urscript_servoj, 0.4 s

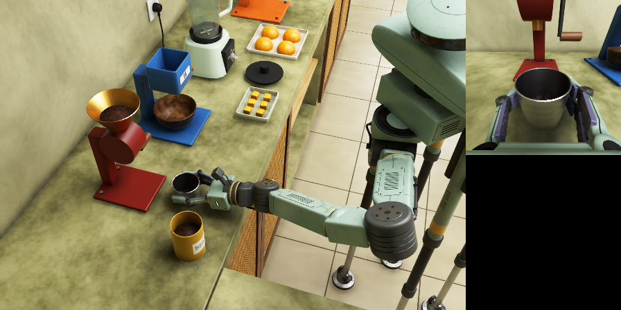R joints -53 108 109 132 17 -31 61, 745 -216 42, 69 -69 -23, -71 -71 0, 70. Torso joints 586. Camera 984 648 1076, -29 -64 -72, -90 44 -2
servoj([-0.9305, 1.8837, 1.9010, 2.3034, 0.2924, -0.5444, 1.0717])
rq_move(107)
set_torso([0.586])

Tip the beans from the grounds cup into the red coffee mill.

servoj([-0.9360, 1.9622, 1.8341, 2.3175, 0.1991, -0.5353, 1.0629])
rq_move(118)
